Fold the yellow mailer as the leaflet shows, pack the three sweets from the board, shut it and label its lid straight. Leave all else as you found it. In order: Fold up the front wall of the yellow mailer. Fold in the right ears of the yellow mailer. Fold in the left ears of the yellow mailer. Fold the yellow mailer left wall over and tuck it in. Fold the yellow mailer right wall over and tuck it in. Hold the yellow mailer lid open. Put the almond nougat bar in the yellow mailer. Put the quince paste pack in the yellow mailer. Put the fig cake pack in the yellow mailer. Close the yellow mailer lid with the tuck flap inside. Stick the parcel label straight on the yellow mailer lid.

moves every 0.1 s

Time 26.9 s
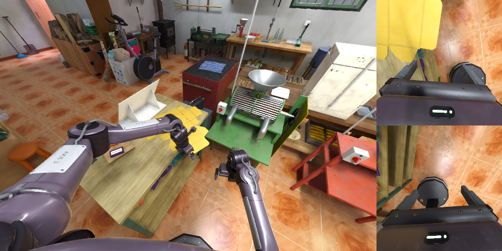C546 R549679320500600500599500485110e552629229 L495672360517597518560505420110e426577309 E509546

L483468510495519506500e510461512
L479467511495517506500e510461509
L477466511496514506500e509464507
L476465510496512506500e509466504
L477464508496510505500e507468503
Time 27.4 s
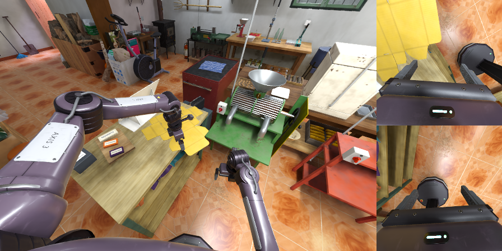C546 R549678319500600500599500485110e553629229 L484654367510599506533503406110e428556314 E509546

L477464508497508504500e507469501
L478467507497507504500e506471499
L480468505497505503500e506475498
L482470504498504503500e506480498
L484473504498503502500e506483498
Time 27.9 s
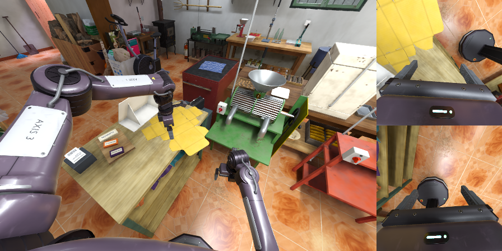C546 R549679319500600500599500485110e553629229 L472636371504600500521499402110e429540312 E509546

L487477502498502501500e506486498
L489480501499502501500e506489499
L492485500e506493500
L495489500e506494500
L497494499500500501500e506499501
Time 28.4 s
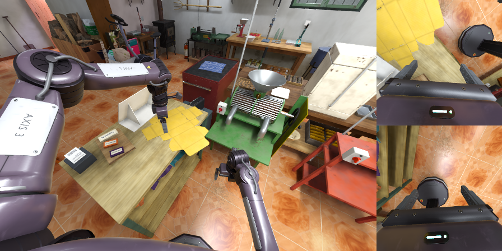C546 R549679319500600500599500485110e553629229 L467627373502600498518498402110e429533311 E509546

Le506502502
hold
hold
hold
hold
R500497502501499500500
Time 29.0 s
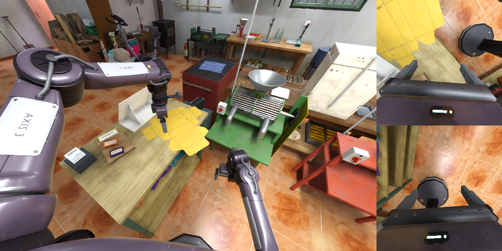C546 R549679320500600500599500485110e553629229 L467626373502600498518498402110e430533311 E509546

R499491510504498499500
R496482521508497497500
R494473531512495496500
R491464538515493495500
R487455543518491494500
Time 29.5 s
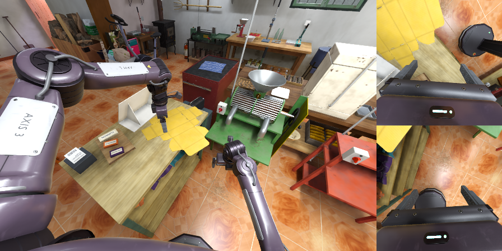C546 R545665335506598521600495494110e558628235 L467626373502600498518498402110e430533311 E509546

R482446546520489494500
R476439545522487494500
R470435541524486493500e521486537
R466433534524484493500e524482539
R463435525523482493500e525477538
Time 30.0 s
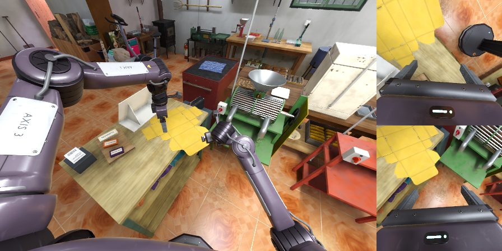C546 R530631358507579561597479516110e569622252 L467626373502600498518498402110e430533311 E509546

R460440515521480493500e527473536
R460447505519479494500e529469533
R463457496516480495500e531465531
R469470488512481497500e534461527
R477483481507482499500e536458521
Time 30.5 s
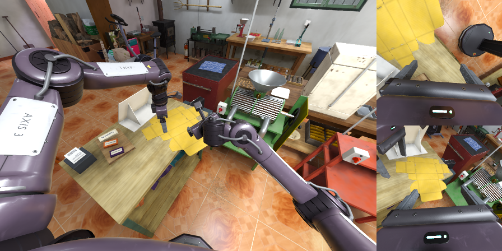C546 R510608357486557581583462541110e586604269 L467626372502600498518498402110e430533311 E509546

R487496475501484501500e536456514
R498508470496487500500e535455508
R510517468491490499500e533456503
R520521467488494499500e529458498
R528523467485498498500e526461495
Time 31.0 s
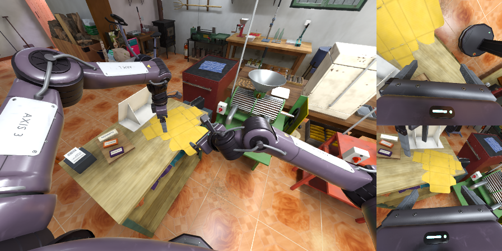C546 R514615341473567570573468560110e604580273 L467626372502600498518498402110e429533311 E509546

R533522468484502497500e521466493
R535520469485504497500e518469491
R535517471486506497500e517474490
R532513474488506498500e511480489
R526510478490506498500e509483492
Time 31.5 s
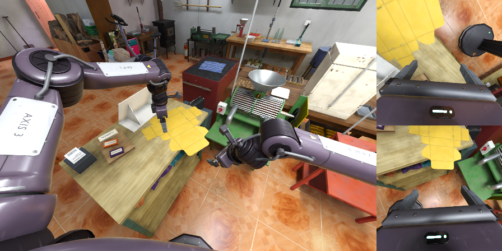C546 R532625327482583553578480560110e614565267 L467626373502600498518498402110e429533311 E509546

R520507483492505498500e505488495
R513504488494504499500e503491497
R507502493e502497497
hold
hold
hold
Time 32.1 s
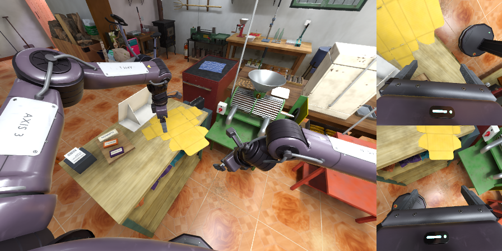C546 R537627323485587547580483557110e617561264 L467626373502600498518498402110e429533311 E509546

hold
hold
R498499498
hold
R499499498
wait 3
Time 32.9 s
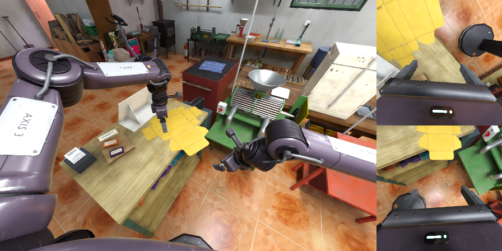C546 R537627322485587547580483557110e617561264 L467626373502600498518498402110e429533311 E509546

R500502499e499503502 L499503498e505506502
R499508499e499509502 L499508498e505511502
R499513499e499515502 L499513498e506517502
R500517499e499519502 L500517499e506521502
R500522499e499523501 L500522499e505525502
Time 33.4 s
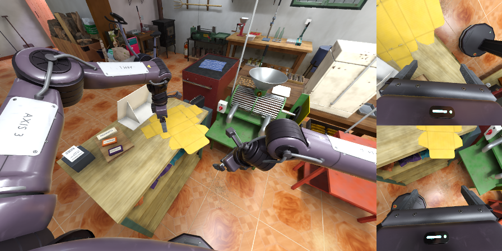C546 R537626322485587547580483557110e617560265 L467626373502600498518497402110e430533311 E509546

R500526499e499525501 L500526498e505527502
R500526498e499525501 L499527498e504527502
R500524498e499524501 L499524498e505526502
R499522499e499523502 L499521498e505525502
R499522499e499524502 L499522498e505525502
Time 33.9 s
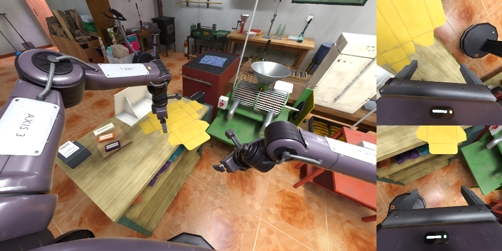C546 R537628322485587547580483557110e616561265 L467627373502600498518498402110e429534311 E509546

R500522499e499524501 L499522498e505525502
R500521499e499523501 L500521498e505525502
R500520499e499522502 L500520498e505524502
R499522498e499523502 L499522498e505525502
R499522498e499523501 L499522498e505525502
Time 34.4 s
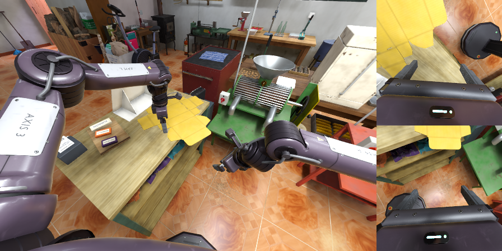C546 R537628322485587547580483557110e616561265 L467627373502600498518498402110e429534311 E509546

R500521499e499523501 L499522499e505525502
R500521499e499523501 L500521499e505525502
R500522499e499523501 L500522498e504525502
R500521499e499523502 L499521498e504524502
R500521499e499523502 L499521498e504524502
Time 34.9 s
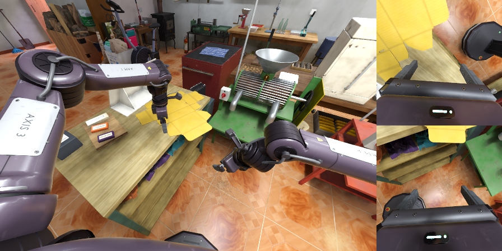C546 R537628322485587547580483557110e617561265 L467628373502600498518498402110e429534311 E509546

R499520499e499522502 L500520498e505524501
R499516499e499520502 L500516499e505522501
R500510499e499514502 L499510499e505516501
R500504499e498507501 L499504498
L500500498
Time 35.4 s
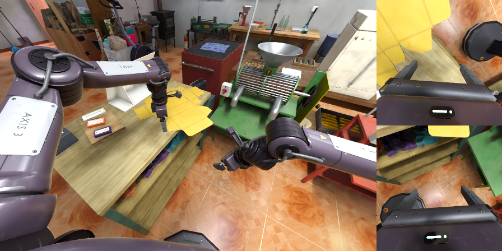C546 R537625323485587547580483557110e616560265 L466625373502600498518498402110e429533311 E509546

R499500498
hold
hold
R498500500500501500460
R487500501500501500460
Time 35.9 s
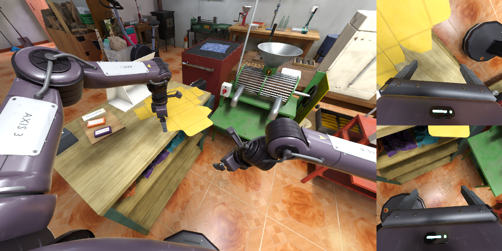C546 R537626323485587547580483557110e616560265 L467626373502600498518498402110e429533311 E509546

R475501503500500500460
R461502507e469502536
R451503509500500500460e458493543
R447503509500500500460e450483542
R448503509500500499460e448483538
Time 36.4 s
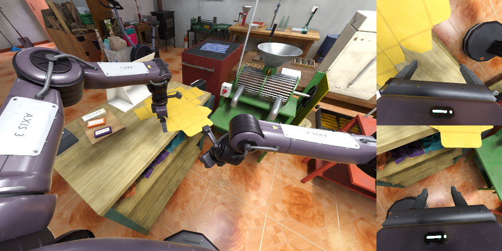C546 R515628327485587547581483557052e598558284 L467626373502600498518498402110e430533311 E509546

R449502508500500500460e449492529
R449502508500500500463e449498524
R449503508e446490519
R451503508e449492514
R461501506e461498509
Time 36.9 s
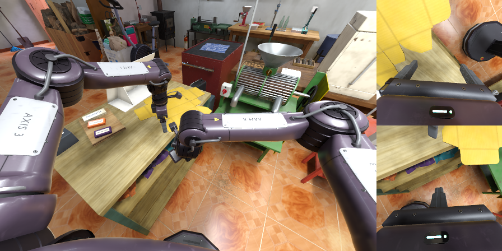C546 R487630332486587547581482557000e569553297 L467626373502600498518498402110e430533311 E509546

R475500503
R489499501
hold
hold
hold
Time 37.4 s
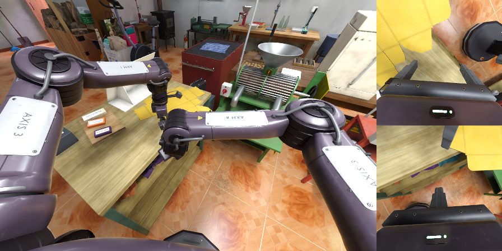C546 R481630333486587547581482557000e562553298 L467626373502600498518498402110e430533311 E509546

hold
hold
R502499499
hold
hold
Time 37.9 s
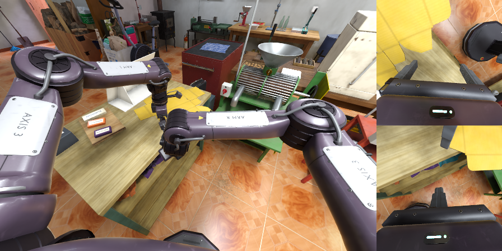C546 R481630333486587547581482557000e562553298 L467626373502600498518498402110e430533311 E509546

hold
hold
B501499500
B504498502
B508495505
B512492507
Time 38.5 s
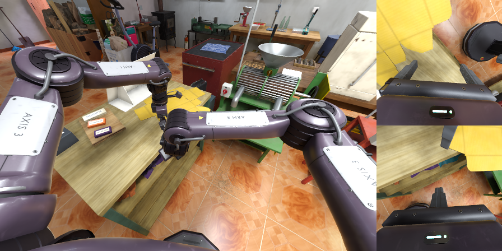C546 R481630334486587547580482557000e563553299 L467626373502600498518498402110e431533311 E509546

B516489509
B520487511
B524484513
B528482515
B531480517
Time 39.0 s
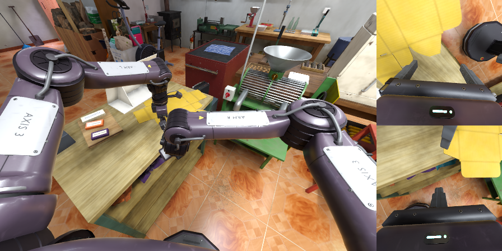C546 R481630334486587547581482557000e563553299 L467626373502600498518498402110e430533311 E509546

B534478519
B537476520
B540474522
B542473523
B545472525
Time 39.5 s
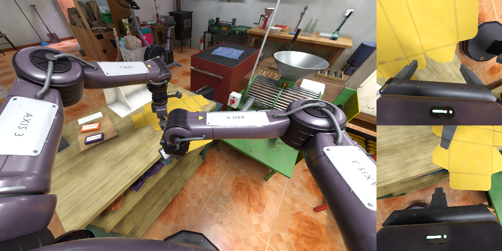C546 R481630334486587547581482557000e563553298 L467626373502600498518498402110e430533311 E509546

B547471526
B548469526
B549468526
B550468527
B551468528
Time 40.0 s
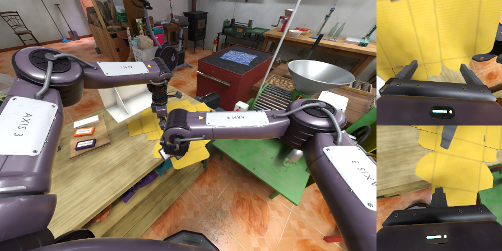C546 R481630333486587547580483557000e562553298 L467626373502600498518498402110e430533311 E509546

B551468528
B550468528
B550469528
B549469527
B548470526
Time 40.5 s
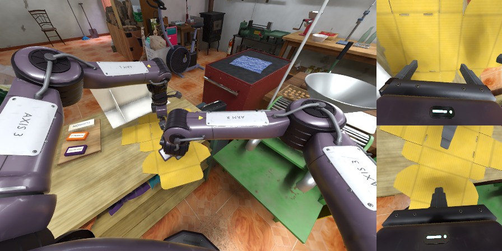C546 R481630333486587547580483557000e562553298 L467626373502600498518498402110e430533311 E509546

B546471525
B544472524
B542473523
B539474522
B537476521
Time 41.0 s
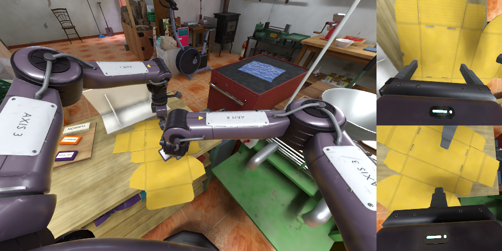C546 R481630333486587547580483557000e562553298 L467626372502600498518498402110e430533310 E509546

B534478519
B530481517
B527483515
R500499498 B523485512
B519487510
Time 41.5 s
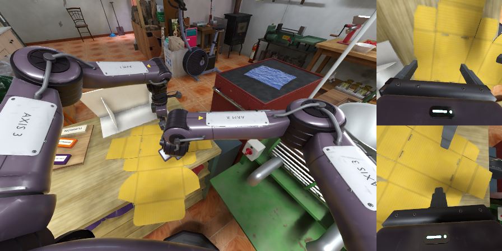C546 R481630333486587547580483557000e562553298 L467626372502600498518498402110e429533310 E509546

B515490509
B512492507
B508495504
hold
hold
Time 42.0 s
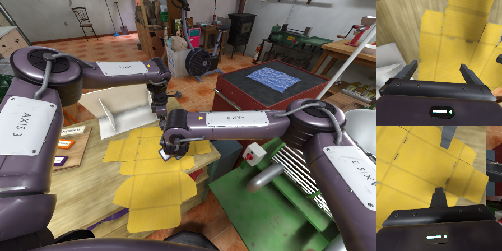C546 R481630333486587547580483557000e562553297 L467626372502600498518498402110e429533310 E509546

hold
hold
hold
hold
hold
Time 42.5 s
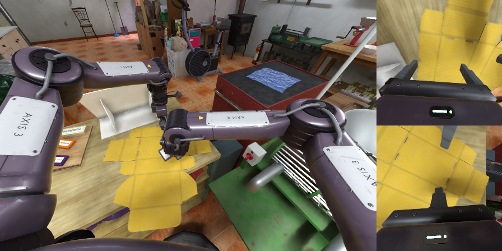C546 R481630333486587547581483557000e562553298 L467626373502600498518498402110e430533311 E509546

hold
hold
R493507503500501500500 L497519506
R484516509 L494539514e518535511
R476525516500502500500 L491548518500499500500e520543511
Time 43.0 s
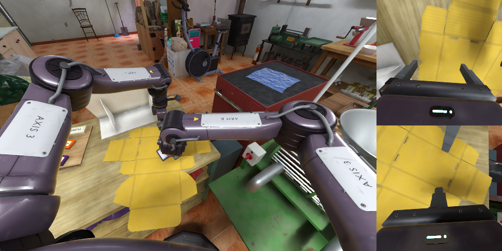C546 R477633336486587547581483556000e558555299 L465634376502600498518497402110e433540314 E509546

R471530519501503500500 L492543517e522543507
R472530517501503501500 L495526509
R477527512501502501500
R488523506
R497520500
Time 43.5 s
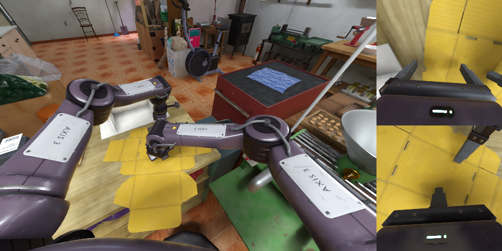C546 R465649343488587548583482552000e543564297 L463646381502600498519498402110e438550314 E509546

R501515499
R502513499
R502514499
hold
hold
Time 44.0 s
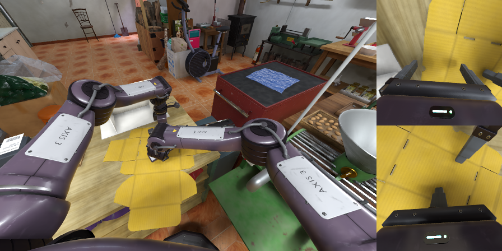C546 R464651345487586550584482552000e542566298 L463646382502600498519498402110e438551316 E509546

hold
hold
R502514499498500499500
L499500501
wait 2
L500501500499500500500
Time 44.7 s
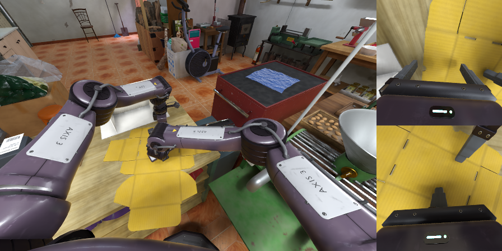C546 R464651345487586549584482552000e542566298 L463646382502600498519498402110e438551316 E509546

hold
hold
L500504499
L500509498
L499511498
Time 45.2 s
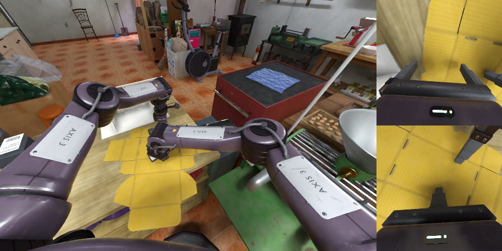C546 R464651345488586549584482552000e542566298 L463649382502600497519497402110e439553316 E509546

L499509499
L500508498
L501508496
L501506492
L501504488
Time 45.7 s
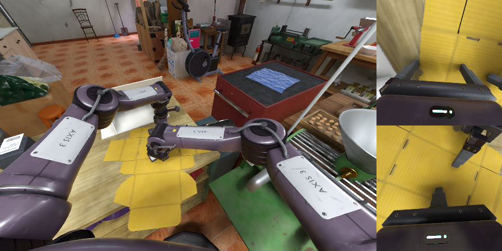C546 R464651345487586549584482552000e542566298 L463652381502600498519498402109e438554316 E509546

hold
L500503492499500501500
L500500492498500507500
L500495491497500513500
L500492491496500516500
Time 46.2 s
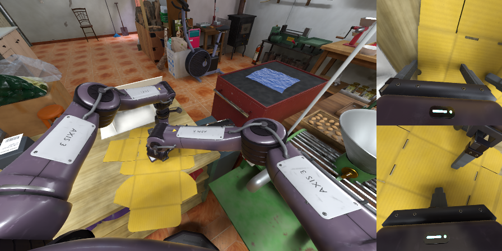C546 R464651344488586549583482552000e542566297 L463651379492600498519500402110e442553316 E509546

L500490490496501515500
L499487488496505510500
L497485485495509504500
L497484482496509499500
L498485479496506496500
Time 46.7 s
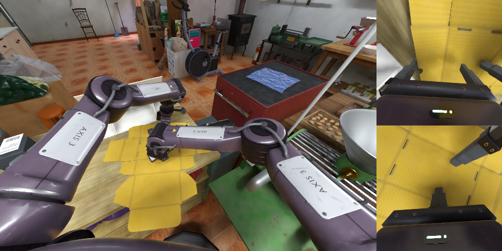C546 R464651344487586549584482552000e542566297 L462643376477597498508500400110e446547315 E509546

L500488475497502492500
L502491474497499489500
L502497479496499492500
L501504487496500497500
hold
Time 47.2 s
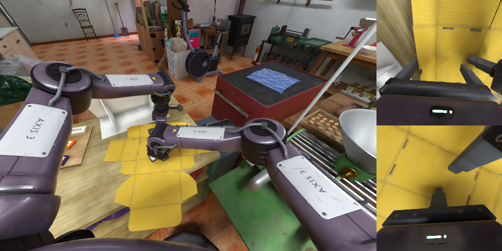C546 R464651345488586549584482552000e542566298 L463637370490599501507501400110e430540314 E509546

hold
L500500499496499494500
L499497507497497490500
L497505521498497492500
L497515528
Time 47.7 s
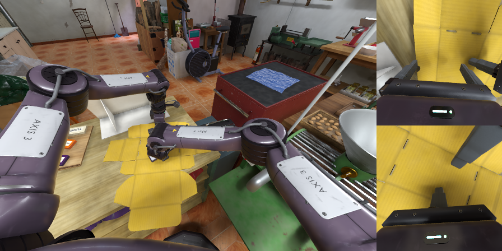C546 R464651345488586549584482552000e542566298 L462637375500600498511498401110e429542314 E509546

L499513520
hold
hold
hold
hold
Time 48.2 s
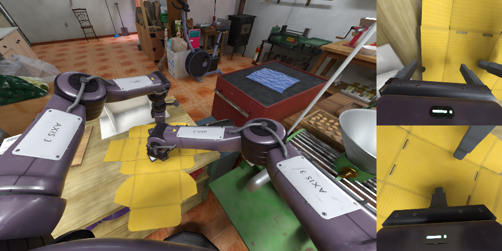C546 R464651345488586549584482552000e542566298 L462640379500600497511497401110e435546316 E509546

hold
L501502500
hold
hold
hold
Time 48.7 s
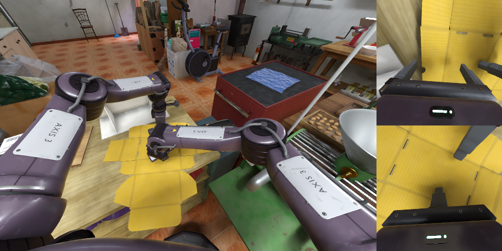C546 R464651345488586549584482552000e542566298 L462641379500600497511497401110e435546316 E509546

L500511499
L500520497
L501517492
L501506488
L501494485
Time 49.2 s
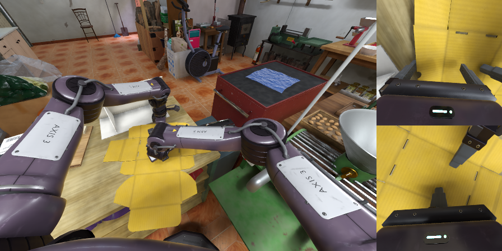C546 R464651345488586549584482552000e542566298 L462646377500600499511499401110e432548315 E509546

L501488479
L502487475
L502491474
L501501482
L499509492497501500500
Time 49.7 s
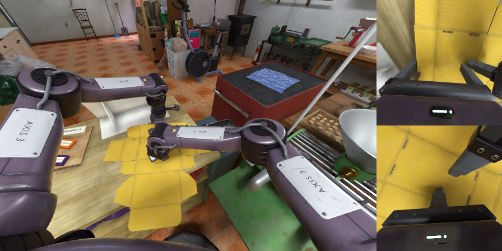C546 R464651345488586549584482552000e542566298 L463639370500600501511501401110e423542313 E509546

L498511499
L498509502497500500500
L498508503498500500500
L498506504
L498505503
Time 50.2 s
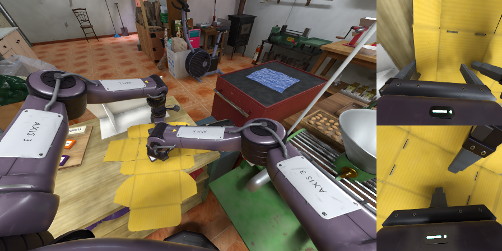C546 R464651345487586549584482552000e542566298 L463642373500600501510501401110e425544313 E509546

L499503502
L499502500
hold
hold
L499501499500499500460
L499501499500499500460
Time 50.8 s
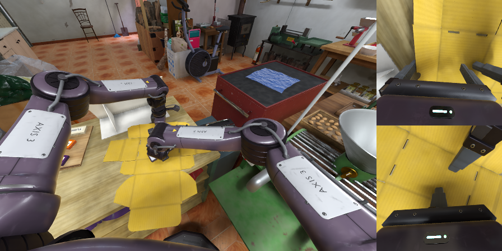C546 R464651345488586549584482552000e542566298 L463642373500600501511501401110e426545314 E509546

L499501499499500500460
hold
L499501497499500501460
L499504494498500501460
L499506494498500500460
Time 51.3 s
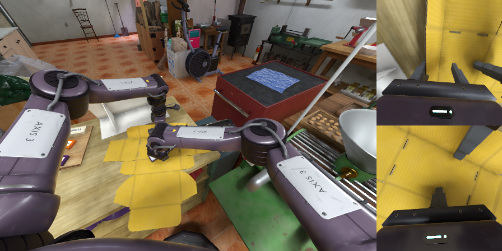C546 R464651345488586549584482552000e542566298 L463641374500600501511501401056e426544314 E509546

L499506496498500500460
L500504498498500500460
L500503498499500500466
hold
hold
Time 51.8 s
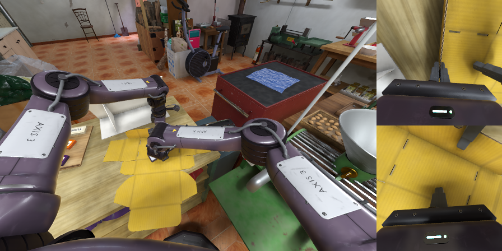C546 R464651345488586549584482552000e542566298 L463642373500600501511501401003e426545314 E509546

hold
hold
R502502497
R503488495499500500500e504491502
R508470494500500500500e511482504
R515456494501500500500e518478504
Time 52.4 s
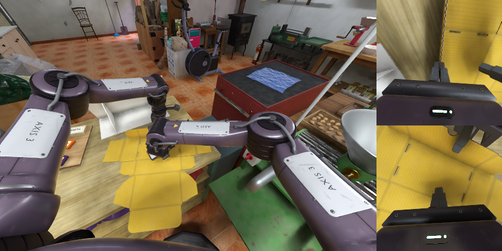C546 R467642342488586549583482552000e545561297 L463641372500600500511500401003e427544312 E509546

R527458496e530478505 L500500496500497500500
R538464499 L500499496500494500500
R541470502500498500500 L500498495501490500500
R539475503499495500500 L498497492501486500500
R535485503498491499500 L497498490500484500500
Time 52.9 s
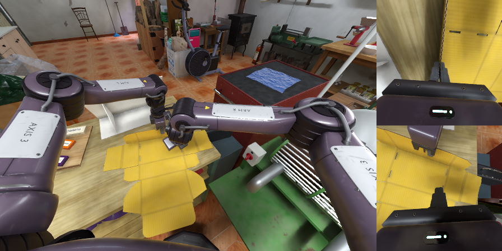C546 R486625343485587548580483557000e565552298 L462641370500600500528500404003e423544312 E509546

R531494504497486499500 L496499490500483500500
R528499506497484499500e534496491 L497500490501482500500
R528500507497483498500 L496500489501482500500
R528500506496483498500 L497500488500482500500
R528501505496483499500 L497500488500483500500
